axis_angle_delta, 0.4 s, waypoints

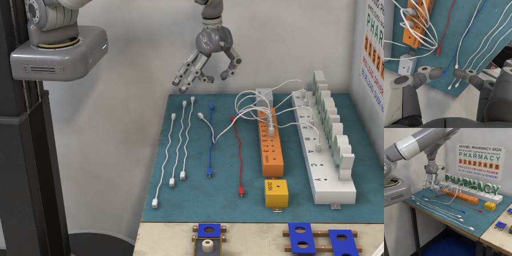R 494 176 953, 6 5 -100, -85 -52 -8, 21, tips 0 -24 158, 30 125 157, 0 21 160, -30 124 157. Base. Camera 768 -1593 1660, -18 88 -44, 98 18 -3

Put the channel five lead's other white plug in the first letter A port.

position: -6.5 4.3 -9.6; rotation: -0.60 0.79 -0.12 7.5; gripper: 2.2; thumb: 0.0 0.0 0.0; index: 0.0 0.0 0.0; middle: 0.0 0.0 0.0; ring: 0.0 0.0 0.0
base: 0.0 0.0 0.0
